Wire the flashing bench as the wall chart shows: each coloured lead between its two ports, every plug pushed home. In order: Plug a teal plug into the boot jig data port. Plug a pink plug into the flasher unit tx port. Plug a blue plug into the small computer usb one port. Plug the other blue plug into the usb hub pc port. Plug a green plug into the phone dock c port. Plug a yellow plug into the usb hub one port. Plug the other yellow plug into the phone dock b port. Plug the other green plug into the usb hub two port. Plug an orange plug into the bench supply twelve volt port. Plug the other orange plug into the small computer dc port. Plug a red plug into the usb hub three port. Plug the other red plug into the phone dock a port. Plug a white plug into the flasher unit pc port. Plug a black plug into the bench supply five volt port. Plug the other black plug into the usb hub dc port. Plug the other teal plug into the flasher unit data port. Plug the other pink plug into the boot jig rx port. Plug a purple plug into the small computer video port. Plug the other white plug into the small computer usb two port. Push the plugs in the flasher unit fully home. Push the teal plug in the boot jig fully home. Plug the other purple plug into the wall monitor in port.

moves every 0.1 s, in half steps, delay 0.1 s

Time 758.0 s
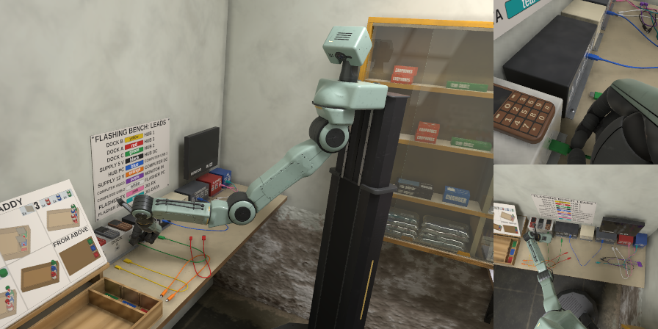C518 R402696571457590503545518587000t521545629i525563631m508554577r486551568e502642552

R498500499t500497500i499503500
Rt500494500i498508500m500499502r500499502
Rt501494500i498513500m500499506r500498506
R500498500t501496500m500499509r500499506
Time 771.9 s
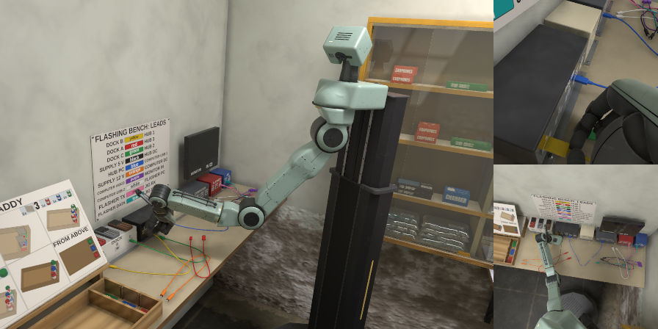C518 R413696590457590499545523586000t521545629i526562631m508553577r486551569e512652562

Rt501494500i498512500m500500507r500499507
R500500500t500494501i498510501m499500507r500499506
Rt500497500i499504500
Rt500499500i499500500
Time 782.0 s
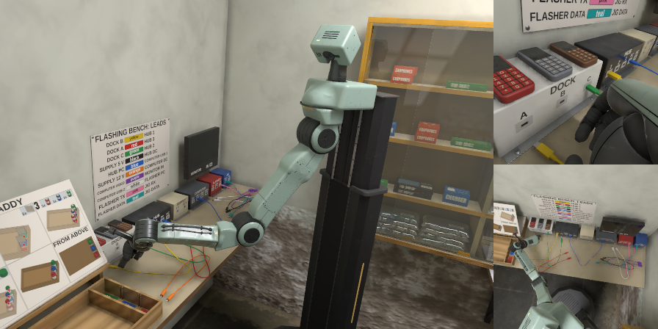C518 R399697540456590501501499600009t522536629i523577631m507552590r486548580e508655537

hold
hold
R481524499498500501500
R465544500
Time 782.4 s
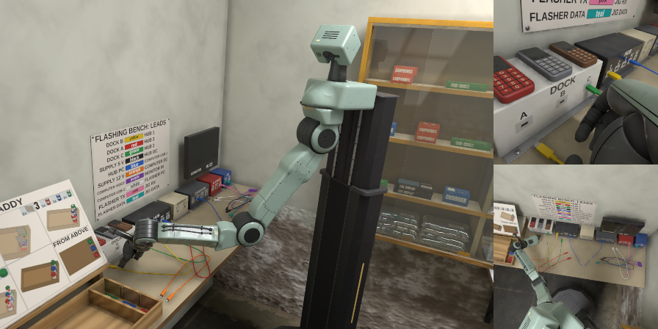C518 R398698540456590501501500600009t522536629i523577631m507552590r486548580e508655537

R473544502
R492532500
R500516500
hold
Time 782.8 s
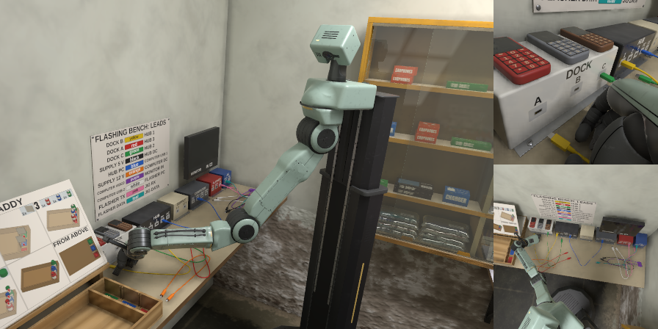C518 R394706540456590500501500600009t523537628i523576630m507552590r486548580e504651537

hold
hold
Rt499499501
Rt499503501i500497501
Rt499504501i500496501
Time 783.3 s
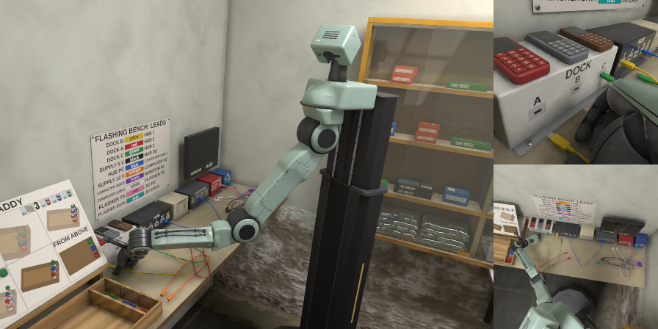C518 R394706540456590500501500600009t523537628i524576630m507552590r486548580e504651537

Ri501495500
Ri501495500
Ri501495500
R502506499t499502500i500495500
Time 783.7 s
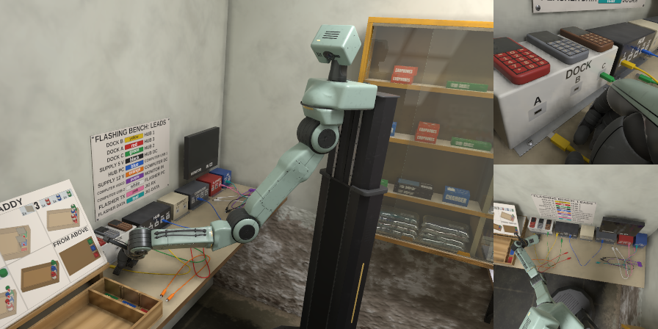C518 R394706540456590500501501600003t523540628i524571631m507552590r486548580e504651537

Rt499503500i500495500
Rt499503500i500495500
Rt500504500i501495500
hold
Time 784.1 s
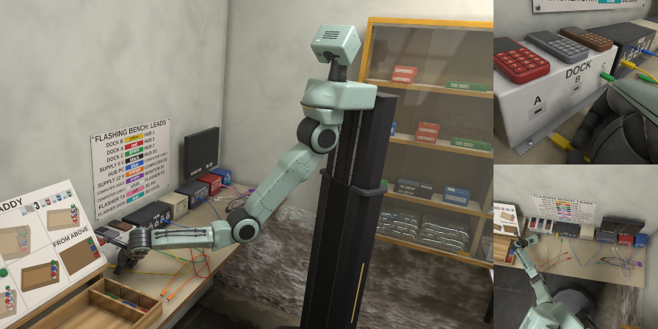C518 R394706540456590500501501600000t523543628i525566631m507552590r486548580e504651537

Rt500504500i501496499
Rt499499501i500499500
Rt499501499i500497498m500500499r500500499
Rt500504498i501495497m501500496r500500497
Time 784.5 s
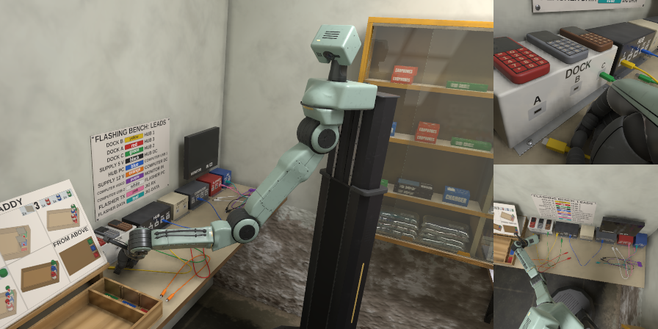C518 R394706540456590500501500600000t523545628i526563631m507552590r486548580e504651537

Ri501494497r500500496
Rm500500496
Rm500500496r500500496
Rt500505498m500500496
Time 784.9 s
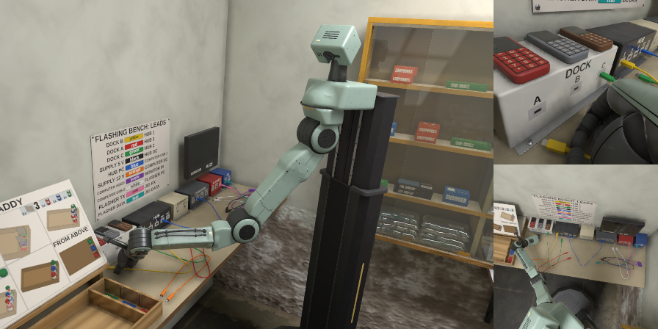C518 R394706540456590500501500600000t523545628i526562631m508552586r487548576e504651537

Rm500500496r500500497
R500502500m500500496r500501497
R500494500
R500482500m500500497r500501497
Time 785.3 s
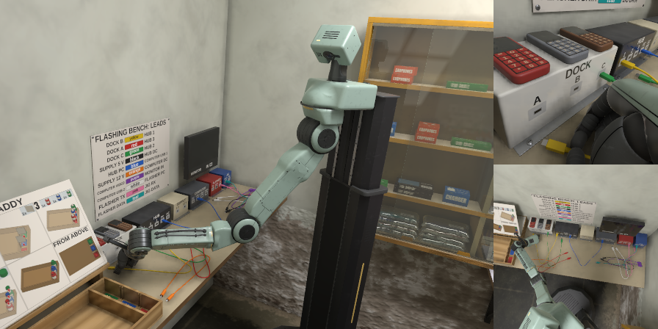C518 R394706540456590500501500600000t523545628i525562631m508553580r486548572e504651537

R500466500t500504499i501496498m500501497r500501497
R507456502498506501500t500502499i500497498m500501499r500502499
R524450510494522500500m500500502r500501501
R539456518489534499500t500503499r500500502
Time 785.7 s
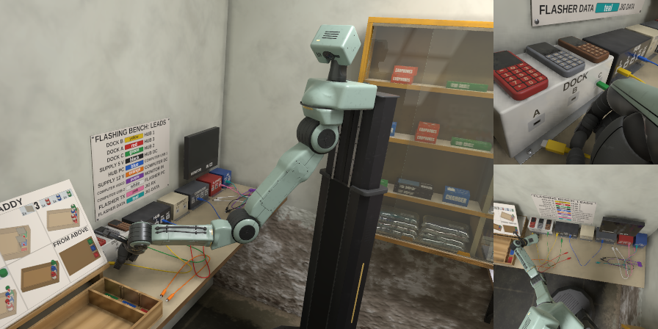C518 R394699541456590500503501600000t523545629i525562631m508553577r486550569e504652537

R551472524487540500500t500504499i501496498
R555494530487544500500t500504498i501496497
R543510533487546500500t500505498i501495497m500501499r500501499
R526516530490540501500m500501498r500501498
